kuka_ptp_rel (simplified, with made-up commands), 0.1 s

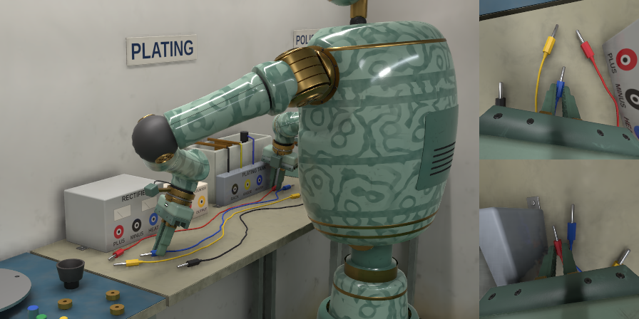R joints 58 51 -75 90 77 -79 -35, 513 -326 19, 23 -6 -97, -96 -20 -21, 13. L joints 64 54 -97 114 73 -103 -11, 390 319 15, 16 36 -92, 91 -41 0, 13. Torso joints 340. Base. Camera -689 1380 578, 60 -76 -22, -78 -62 1

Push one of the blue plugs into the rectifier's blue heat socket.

R: PTP_REL {A1 0.16, A2 1.16, A3 0.07, A4 1.93, A5 0.42, A6 -0.48, A7 -0.18}
R: GRIP(0.0)
L: PTP_REL {A1 0.36, A2 0.71, A3 0.21, A4 0.85, A5 0.34, A6 0.12, A7 -0.73}
L: GRIP(0.0)
